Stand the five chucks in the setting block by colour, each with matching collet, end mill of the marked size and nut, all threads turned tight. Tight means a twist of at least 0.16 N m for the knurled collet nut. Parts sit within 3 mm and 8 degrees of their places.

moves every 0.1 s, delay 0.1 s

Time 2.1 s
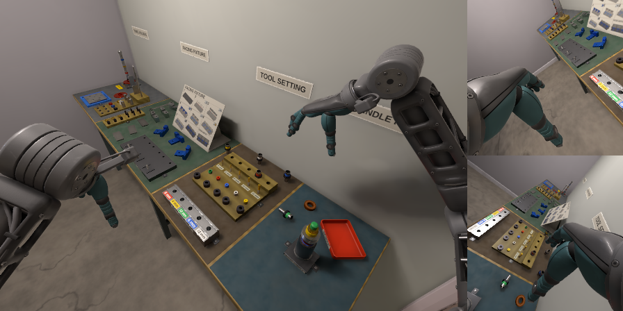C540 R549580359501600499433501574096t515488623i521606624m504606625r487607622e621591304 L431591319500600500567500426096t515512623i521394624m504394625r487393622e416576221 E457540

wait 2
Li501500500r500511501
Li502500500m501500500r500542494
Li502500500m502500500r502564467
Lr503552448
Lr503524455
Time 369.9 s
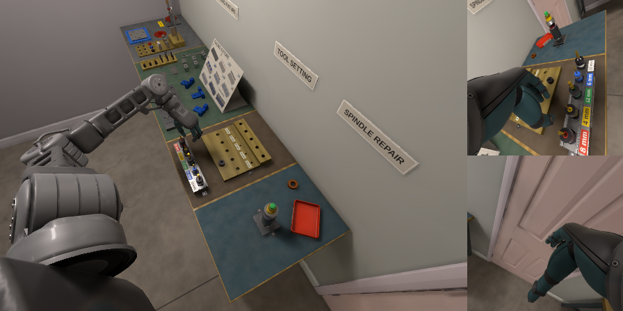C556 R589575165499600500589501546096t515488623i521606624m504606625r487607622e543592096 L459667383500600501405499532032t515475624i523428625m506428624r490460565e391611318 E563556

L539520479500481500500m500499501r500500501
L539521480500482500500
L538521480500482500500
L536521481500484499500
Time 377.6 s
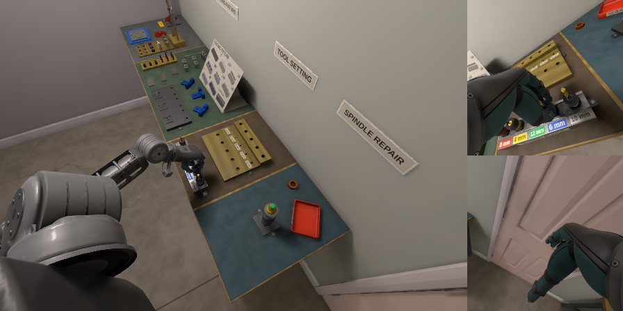C556 R589575165499600500589501546096t515488623i521606624m504606625r487607622e543592096 L462678355499600500418499442018t516471624i525439626m507438625r490457556e385624274 E563556

hold
L500500500500507500500t503481495i497511496m499507498
L500501500500524500500i497512496
L500501500499539500500
L500501500499546500500
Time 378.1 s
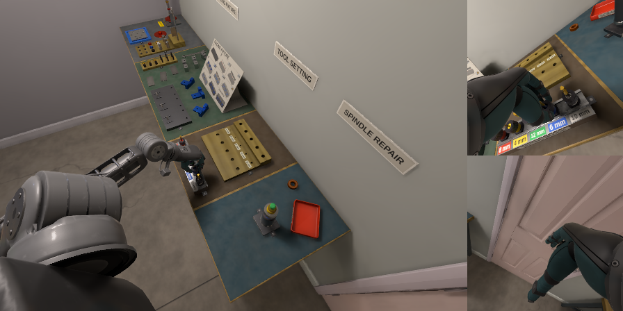C556 R589575165499600500589501546096t515488623i521606624m504606625r487607622e543592096 L462678355499600500408499460018t516471625i525439626m506438625r490457556e380617283 E563556

L501502499499548500500
L501502499499548499500
L501501499499547499500t501480494
L500501499500541500500
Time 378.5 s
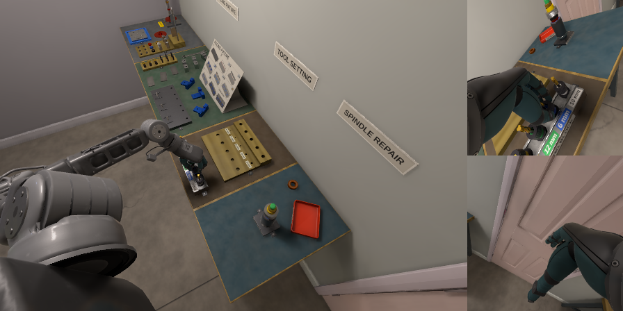C556 R589575165499600500589501546096t515488623i521606624m504606625r487607622e543592096 L462679355499600500403499524018t517472625i525439626m505439625r490457556e382611302 E563556

L501501499500533500500
L501501500500521500500
hold
Lt499480494
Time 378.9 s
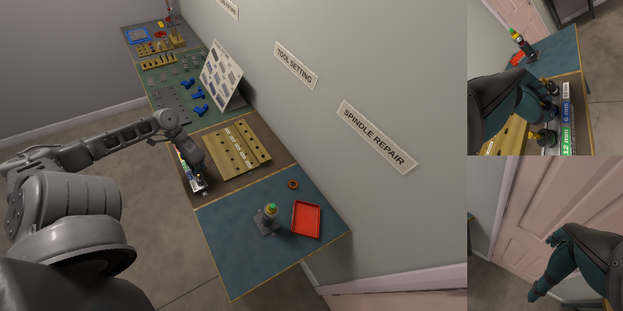C556 R589575165499600500589501546096t515488623i521606624m504606625r487607622e543592096 L462679355500600500420500560018t517471625i525439626m505439625r490457556e385609311 E563556

hold
hold
L500501500500497500500t500487497i498508498m500503499
L499500500500495500500t500497500i500502500m500501500
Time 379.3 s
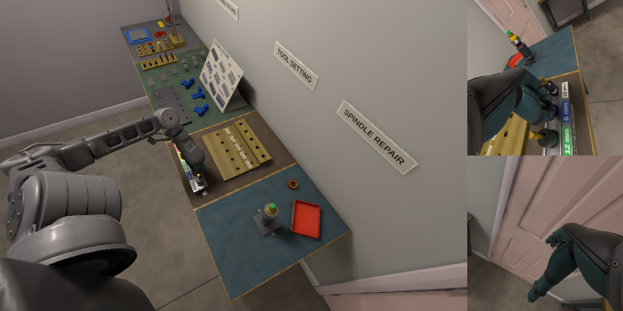C556 R589575165499600500589501546096t515488623i521606624m504606625r487607622e543592096 L462679355500600500420500561018t516471625i525439626m505439625r490457556e385609311 E563556

L499500499500489500500t500502500i500499500m500499500
L499501499500481500500t501504500i500497500m500497500
L499501499500466500500t501506499i500491499m500494499r500500501e491515462
L500501500500452500500t500505499i499491499m500493500r500501505e493523445
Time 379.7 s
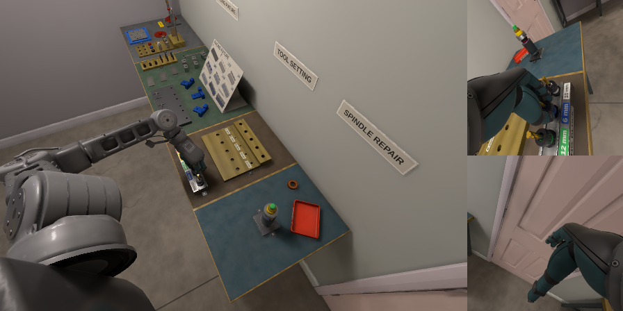C556 R589575165499600500589501546096t515488623i521606624m504606625r487607622e543592096 L461679355499600500410500544024t516475625i525437626m505436625r490457556e382612303 E563556

L501500499500444500500t499501500i499495499m501495500r500503506
L501499500501443500500t499498500m501498500r500502507e499519441
L500499500501443500500r500501505
L501500499501443500500i500501500r500500504
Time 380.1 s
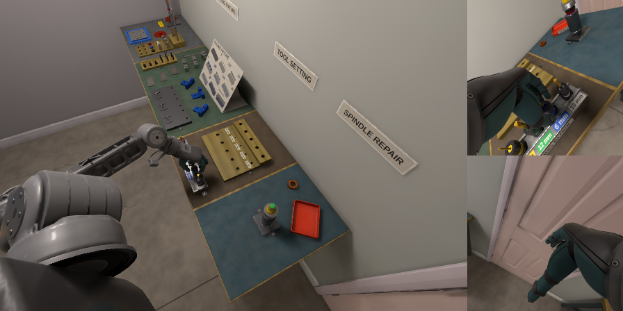C556 R588575165499600500589501546096t515488623i521606624m504606625r487607622e543592096 L461679355499600500405499470032t515477625i524430625m506430625r490460563e382621279 E563556

L502499499501445500500
L502500500501448500500t500498500i500502500m500502500
L501500500500447500500t500495500i500505500m500504500r500500501e554537458
L501501499500446500500e543526478
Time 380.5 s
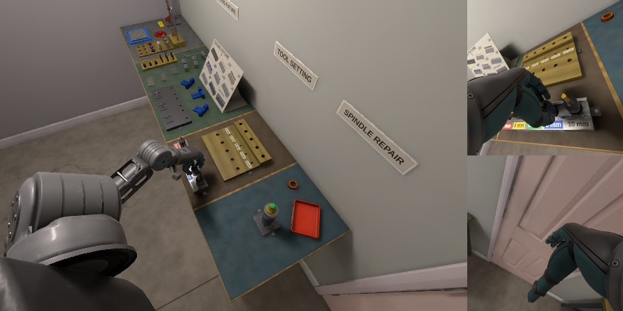C556 R589575165499600500589501546096t515488623i521606624m504606625r487607622e543592096 L462678355500600500450500413028t515475624i524432625m506432625r490460566e400635259 E563556

L500499500500459500500t499495500i500505500m500504500e523514495
L500499500501480501500t499496500i500505500m500499500
L500500500500495501500t500501500i500505500m500499500
Lt501495498i499502499m500503499r500500499
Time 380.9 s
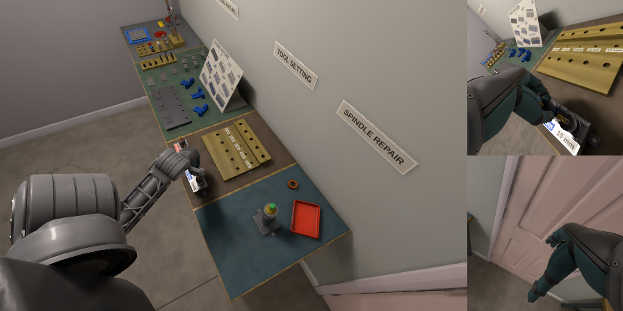C556 R589575165499600500589501546096t515488623i521606624m504606625r487607622e543592096 L462678355500600500495500400021t515471625i524437626m507433625r490460566e406639258 E563556

Lt501489497i498504498m500506498r500500497
Lt501491498i499503499
Lt501491498i499504499r500500497
L499501500500516500500t501490497i499505498m499505498r500500497
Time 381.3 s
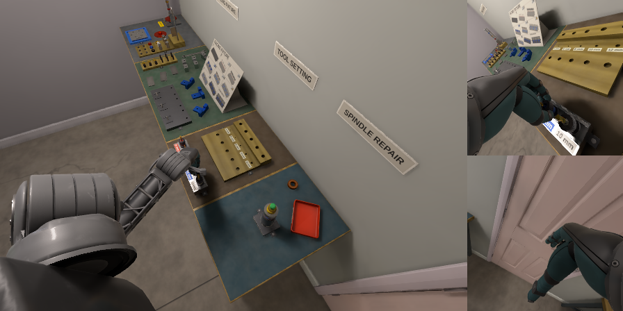C556 R589575165499600500589501546096t515488623i521606624m504606625r487607622e543592096 L462678355500600500494500400020t515470624i524437625m507434625r490460564e406639258 E563556

L499501500500537500500t501489497i499506498e447466526
L497501500500552500500t501488496r500500497
L499500500499555500500t501487496i499507498m500506498r500500497
L499500499499553500500t500485495i499508498m500507498
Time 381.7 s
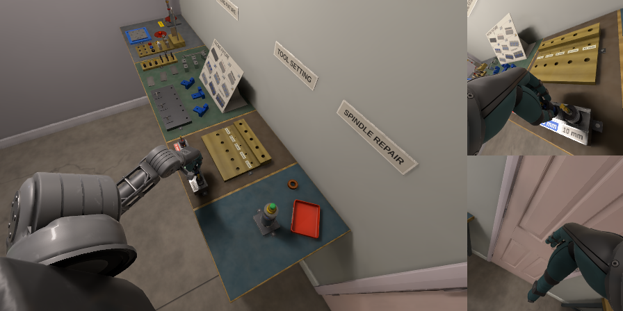C556 R589575165499600500589501546096t515488623i521606624m504606625r487607622e543592096 L462679355499600500446500416019t516469624i524437625m506435624r490460560e383621273 E563556

L500500500499550500500r500499497e465436566
L500501500499547499500
L500501500499546499500e497469548
L499501501500546499500r500499499e510504526
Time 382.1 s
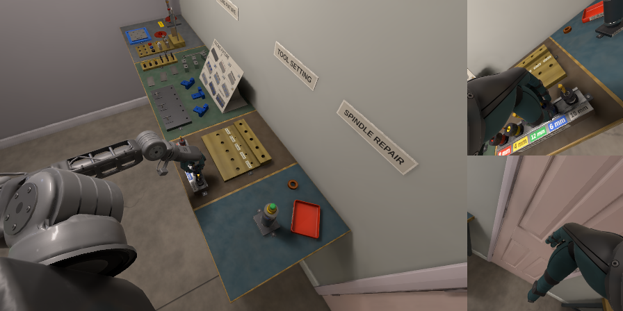C556 R589575165499600500589501546096t515488623i521606624m504606625r487607622e543592096 L461679355499600500408499461018t516469624i524437625m506435625r490459557e374603292 E563556

L500501500500549500500e521533513
L500501500499553500500t500486496r500499499e528537519
L500500500499549500500t500493498i499503499m500503499
L500500500499538500500t501500500i500499500m500499500r500501501
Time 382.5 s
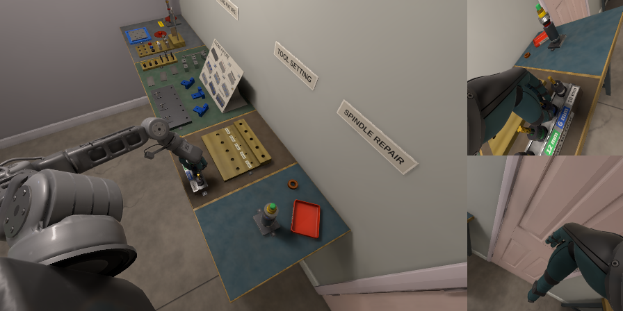C556 R589575165499600500589501546096t515488623i521606624m504606625r487607622e543592096 L461679355499600501404499527018t516469624i524437625m506435625r490458556e380609301 E563556

L500501500500517500500t500502500i500497500m500497500r500501501
L501501500500495500500t500503500i500496500m500496500
L501501499500472501500m500497500
L501500500500455501500m500500501e491518453
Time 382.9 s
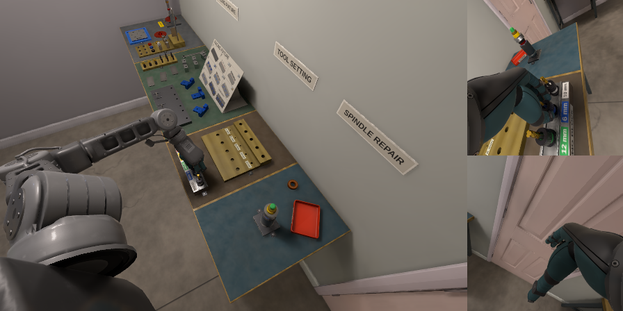C556 R589575165499600500589501546096t515488623i521606624m504606625r487607622e543592096 L461679355500600500415500553024t516472624i524435625m506433625r490459557e384610308 E563556

L500500500500446500500m500501500e495526438
L500500499500443499500i500499500r500500502
L501500500501443500500t499501500r500501505e507523439
L500499500501443500500t499502500i500499500m501499500r500501506
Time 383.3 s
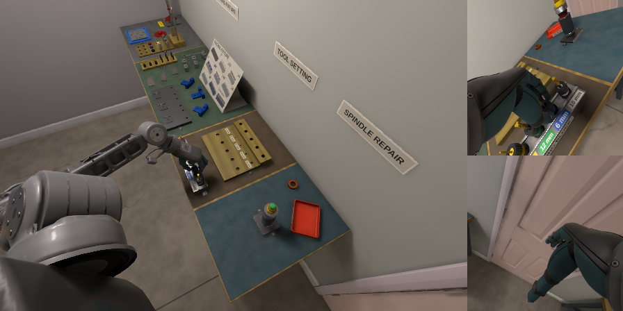C556 R589575165499600500589501546096t515488623i521606624m504606625r487607622e543592096 L461679355499600500403499478026t516473624i524432625m506432625r490459558e382620281 E563556

L501500499501444499500i500499500r500501506
L501500500500447499500r500500504e542537448
L501500500500448500500t500496500i500505500m500504500r500500503e553538456
L501500500500446501500i500505500e547530472
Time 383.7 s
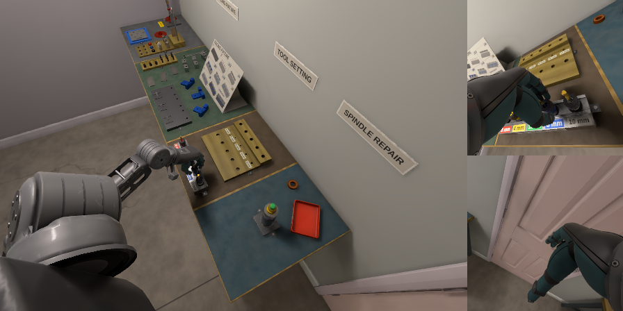C556 R589575165499600500589501546096t515488623i521606624m504606625r487607622e543592096 L462679355500600500444500417029t515475624i524431625m507432625r490460565e398635260 E563556

L501500499500452501500i500505500m500504500e532518489
L500499500501471501500t500497500i499500500m500499500e514508500
Lt500499500i500501500m500501500
Lt500493498i499504499m500504499r500500499
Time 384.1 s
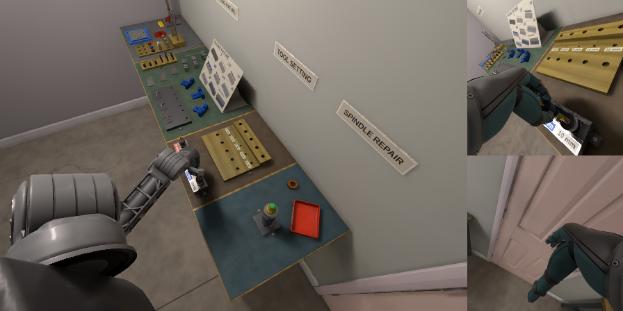C556 R589575165499600500589501546096t515488623i521606624m504606625r487607622e543592096 L462678355500600500495500400022t515472624i523435626m506434625r490460566e406639257 E563556

Lt501487497i499508498m499507498r500500497
L500501500499501500500
L500501500499518500500t501487497i499509498m500507498r500500497
L500501500500540500500t501486496r500500497
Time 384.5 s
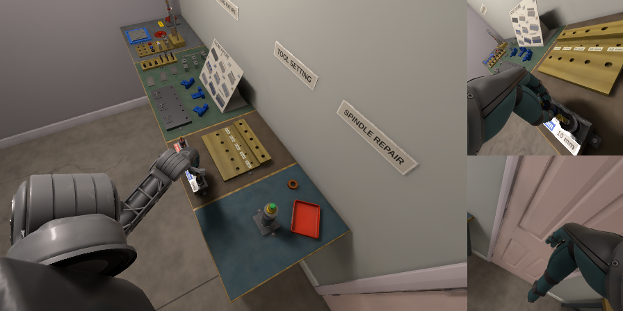C556 R589575165499600500589501546096t515488623i521606624m504606625r487607622e543592096 L462678355500600500494500400019t515470624i523436625m506435625r490460563e406639257 E563556

L498501500500553500500t501485495i499509497m500508497
L499501500499555500500t501484495i499509497r500500497
L500501500499553500500r500499497
L500501500499551499500
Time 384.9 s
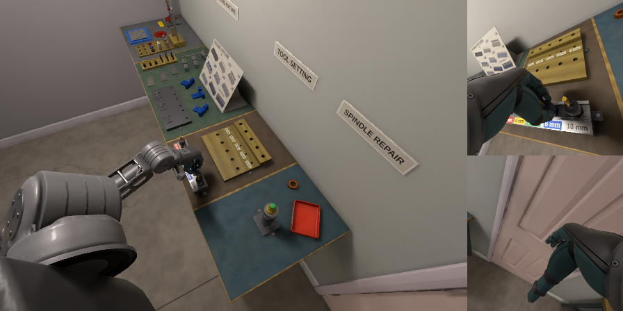C556 R589575165499600500589501546096t515488623i521606624m504606625r487607622e543592096 L462678355499600500430499429018t515470624i524437625m506436625r490460560e379615279 E563556

L500501499499548499500e482447561
L499501500499546500500r500499498e500480540
L499501500500545500500e514515520
L500501500500548499500e524535513
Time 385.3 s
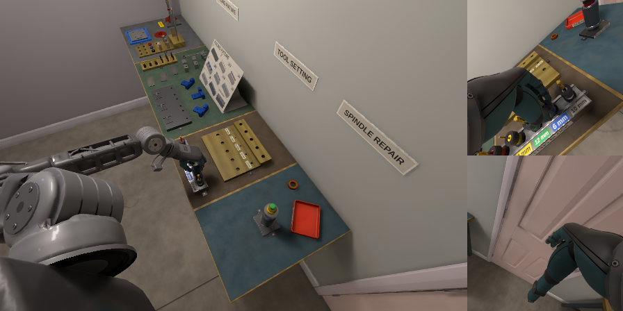C556 R589575165499600500589501546096t515488623i521606624m504606625r487607622e543592096 L461678355499600500401499486018t515470624i524437625m506436625r490458557e376605296 E563556

L500501499499552499500t501486496i498508498m500507498r500499499e526527525
L500501499499548500500t501494498i499504499m500503499
L499501500500537501500t501500500i500499500m500499500r500500501
L500501500500514501500t500502500i501497500m500497500r500501501
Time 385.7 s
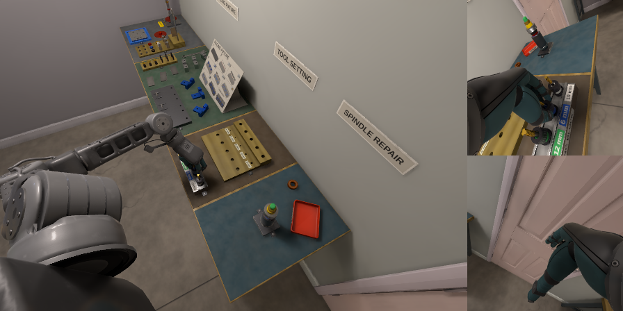C556 R589575165499600500589501546096t515488623i521606624m504606625r487607622e543592096 L461679355500600500413500550019t515471624i524437625m506436625r490457556e384611308 E563556

L500501500500492500500t500504500i500496500m500496500
L500501499500470500500i500497500
L501500499500454500500t500502500i500497500r500500501e489514453
L500500500500445500500t500501500i500498500m500499500r500501505e495524438
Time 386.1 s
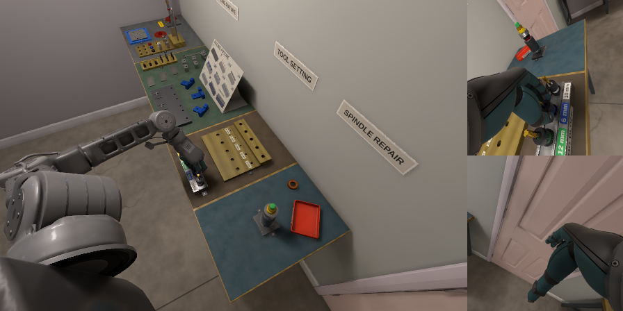C556 R589575165499600500589501546096t515488623i521606624m504606625r487607622e543592096 L461679355499600500406499534027t515474624i524433625m506432625r490458557e382614299 E563556

L500500500500443500500e502527436
L501500500501445500500r500501506
L500499500501448500500r500501505
L500499500501448500500
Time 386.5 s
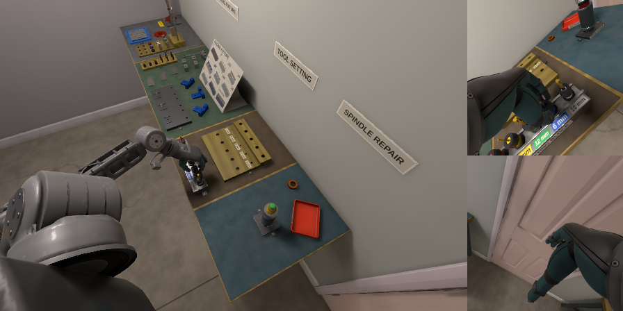C556 R589575165499600500589501546096t515488623i521606624m504606625r487607622e543592096 L461679355499600500409499459029t515475624i524431625m506432625r490460563e385624275 E563556

L501500500501446500500r500500502
L501500500500443500500t500496500i500505500m500504500e559540450
L501500499500442500500e551530469
L501499500500452500500i500506500m500504500e531517489
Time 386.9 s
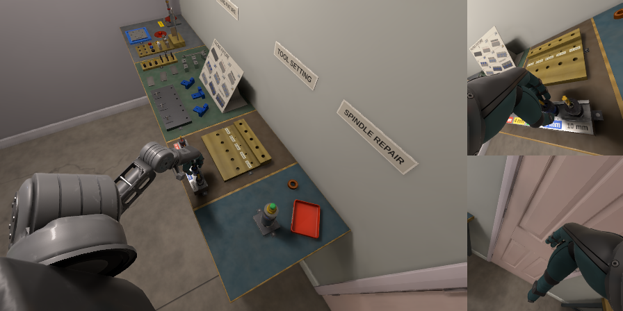C556 R589575165499600500589501546096t515488623i521606624m504606625r487607622e543592096 L462679355500600499453500412027t515474624i524432626m506432625r490460566e399635260 E563556

L500499501501474501500t500497500i500501500m501500500
Lt500499500i499502500m500501500
L499501499500499501500t501492498i499504499m500503499r500500499
Lt501486496i499508497m500507497r500500497
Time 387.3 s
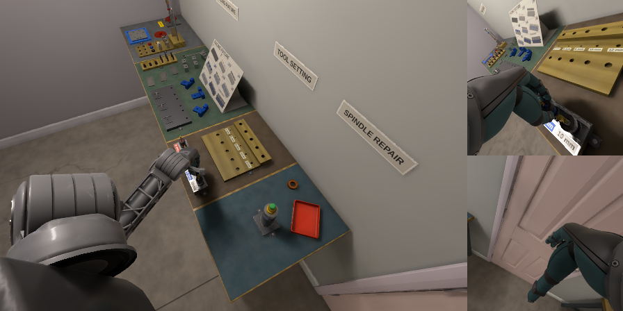C556 R589575165499600500589501546096t515488623i521606624m504606625r487607622e543592096 L462678355500600500494500400022t515472624i524436626m506434625r490460566e408640257 E563556

hold
Lt501490497i499506498m500505498r500500497
Lr500500497
hold
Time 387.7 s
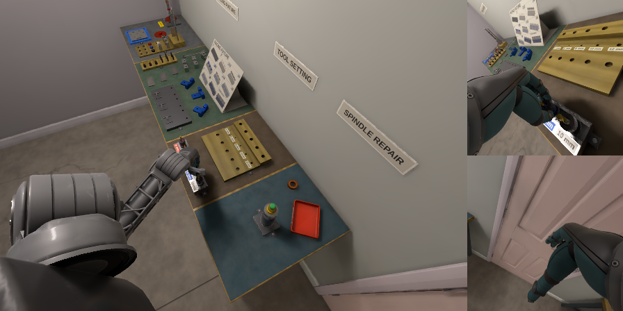C556 R589575165499600500589501546096t515488623i521606624m504606625r487607622e543592096 L462678355500600500495500400019t515470624i524437625m506436625r490460562e408640256 E563556

L499500501r500500497
Lt501489497i499507498r500499497
hold
Lr500499498
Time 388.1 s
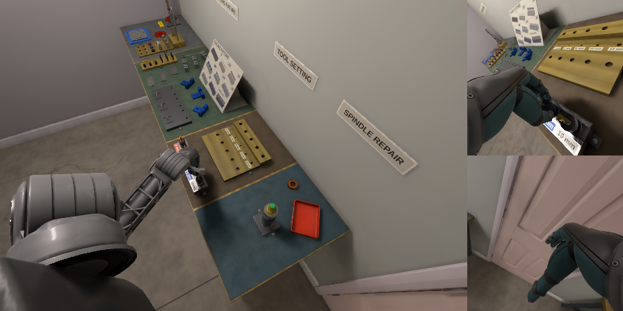C556 R589575165499600500589501546096t515488623i521606624m504606625r487607622e543592096 L462678355500600500495500400019t516470624i524437625m506436625r490459559e408640257 E563556

Lt501488497r500499498
L500500500500502500500m500505498
L500500500500520500500r500499499e469484513
L499500500500541500500i498507498r500499499
L498500501500554500500t501486496i498507498m499506498
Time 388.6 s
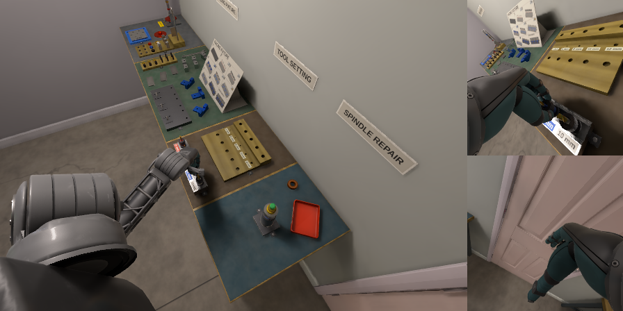C556 R589575165499600500589501546096t515488623i521606624m504606625r487607622e543592096 L462679355499600500478500403019t515470624i524437625m506436625r490458556e396633262 E563556

L499500500500556500500i498508498
L499500500499553500500
L499500500499550499500m500506498e467438566
L500501500499549499500i499510497e485452560
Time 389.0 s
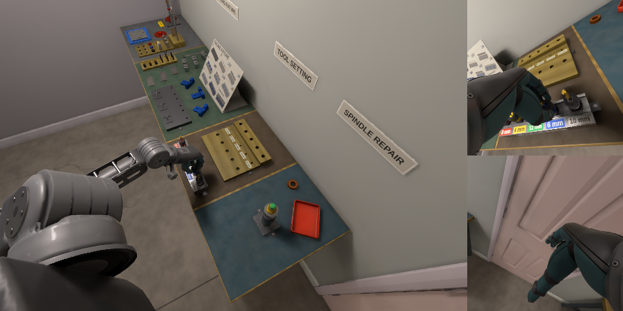C556 R589575165499600500589501546096t515488623i521606624m504606625r487607622e543592096 L461679355499600500423499437019t516469624i524436625m505436625r490457556e378615279 E563556

L500501500500548499500e501481542
L500501500500548500500e515514524
L500501500499551500500e527537516
L500501499499553500500t500489497i499506498m500505498e529530526
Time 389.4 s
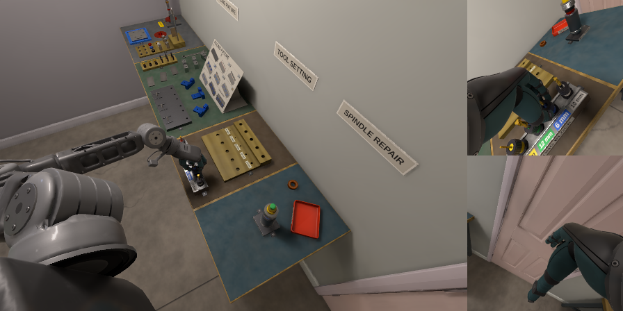C556 R589575165499600500589501546096t515488623i521606624m504606625r487607622e543592096 L461679355499600501400499506018t515469624i524437625m506436625r490457556e380610298 E563556

L500501499499545500500t500496499i500502499m500502499
L499500500500531500500t500501500i500498500m500499500
L500501500500508500500t501503500i500496500m500497500
L500501499500486500500t501503500m500496500
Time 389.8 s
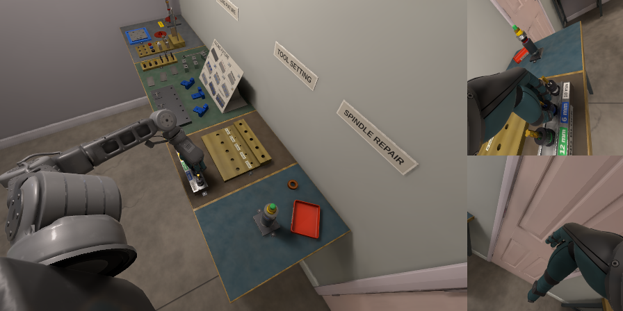C556 R589575165499600500589501546096t515488623i521606624m504606625r487607622e543592096 L461679355500600500418500557021t515471624i525435625m506435625r490457556e385612308 E563556

L500501499500464501500m500497500
L500500500500451501500i500498500m500499500r500501502
L500500500500444500500t500501500r500501505
L500499500501443500500t499502500m501500500r500501505
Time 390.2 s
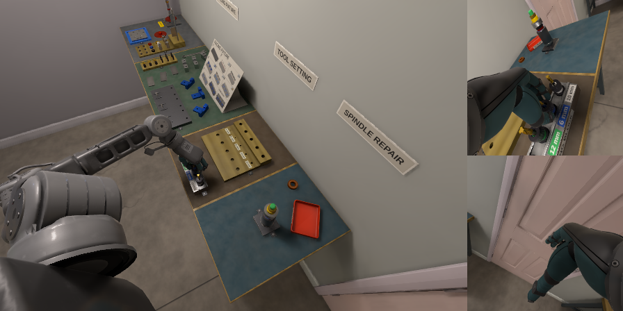C556 R589575165499600500589501546096t515488623i521606624m504606625r487607622e543592096 L461679355499600499400499509027t516473624i524432625m506432625r490458557e381616291 E563556

L500499500501442500500i499499500r500501505e507522442
L501499500501443499500r500501505
L501500500501442499500r500501505e543544437
L501500500501442500500t500496500i500504500m500504500
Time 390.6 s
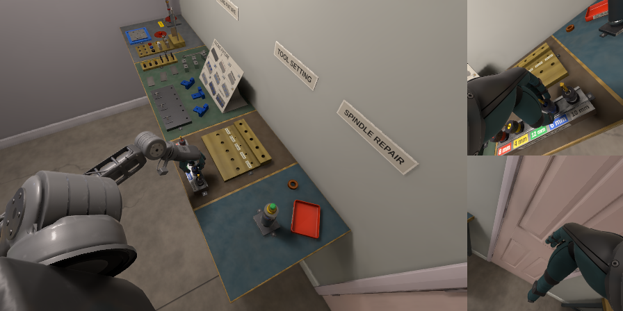C556 R589575165499600500589501546096t515488623i521606624m504606625r487607622e543592096 L461679355500600500423500436029t515475624i524431625m507432625r490459563e389628268 E563556

L501500500500442500500e559539457
L501500500500446500500i500504500e541524482
L500499501501465501500t500497500i500504500m500499500e519511498
L500499500501485501500t501498500i500501500m500501500
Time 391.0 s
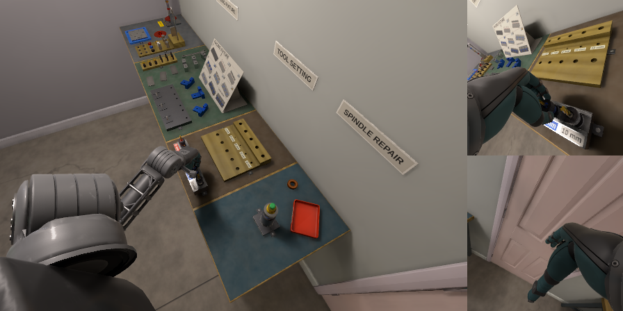C556 R588575165499600500589501546096t515488623i521606624m504606625r487607622e543592096 L461679355501600500489500401023t515472624i524434625m506435625r490460566e406639257 E563556

Lt501491498i499503499m500504499r500500498
Lt502485496i499506498m499507498r500500497
Lt502485495i499507497
L500500501499512500500t501489497i499506498r500500497
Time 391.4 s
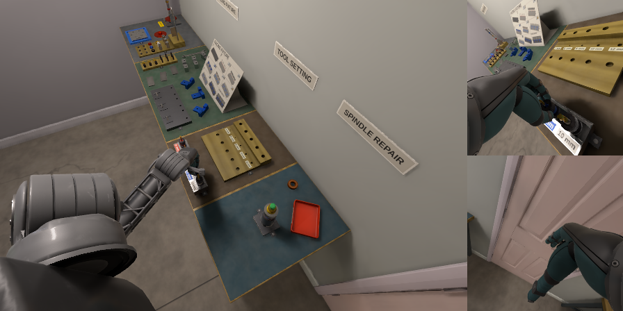C556 R589575165499600500589501546096t515488623i521606624m504606625r487607622e543592096 L461678355500600500495500400019t515470624i524435625m506437625r490459564e407639257 E563556

L501500501499534500500m500504499r500500497
L500500501500550500500
L500500501500555500500t502488497i499507499m500504499r500500497
L501500500500554500500t502485496i499509498m500506498
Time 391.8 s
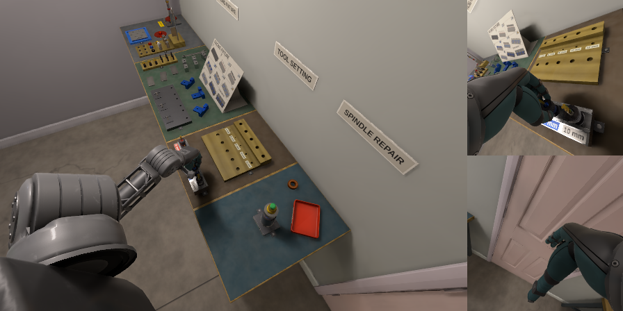C556 R588575165499600500589501546096t515488623i521606624m504606625r487607622e543592096 L461679355499600500458499409019t515470624i523435625m506437625r490459561e392630265 E563556

L501500500499552499500r500499497
L501501500499549499500t501484495i499509497
L501501500499547499500r500499498e496472547
L501501499499546499500r500499499e512509524
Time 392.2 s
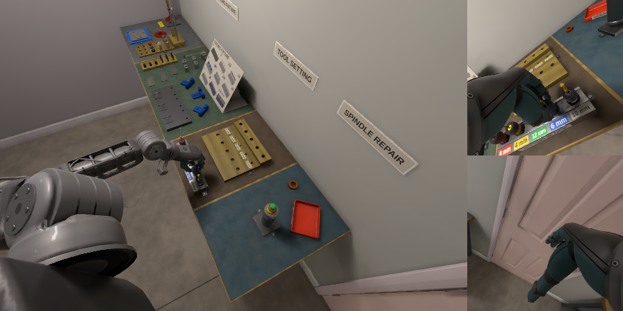C556 R588575165499600500589501546096t515488623i521606624m504606625r487607622e543592096 L461679356499600500406499467018t515470624i524435625m506438624r490459557e375603295 E563556

L501501498499548499500e524535513
L500501498499553500500r500499499e527531522
L500501498500550500500t501492498i499505499m500503499
L500501499500539500500t501500500i500499500m500501500r500501500
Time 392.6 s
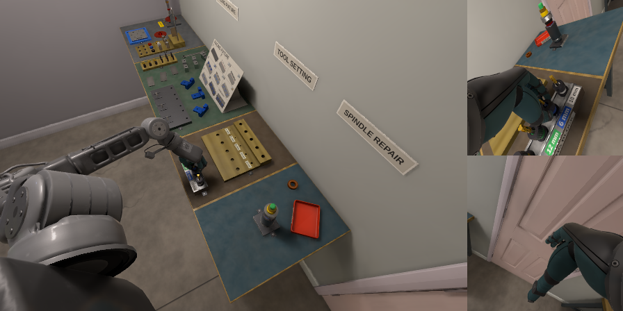C556 R589575165499600500589501546096t515488623i521606624m504606625r487607622e543592096 L461679355500600500406500535018t514470624i524436625m506437625r490457556e384613304 E563556

L499501499t501502500i500498500m500498500r500501501
L499501499500496501500t500503500i500496500m500496500
L499501498500474501500t500502500
L500500499500457500500i500499500
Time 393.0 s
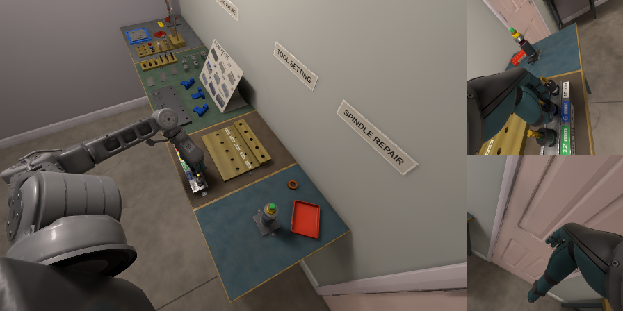C556 R589575165499600500589501546096t515488623i521606624m504606625r487607622e543592096 L461679355499600500413500550025t515473624i524432625m506434625r490458557e384613304 E563556

L500500500500447500500t500501500m500499500
L500500500500443500500t500501500m500498500r500501504
L500499500501442500500r500501505
L500499500501443500500t500501500i500499500m501499500r500501506e514527441
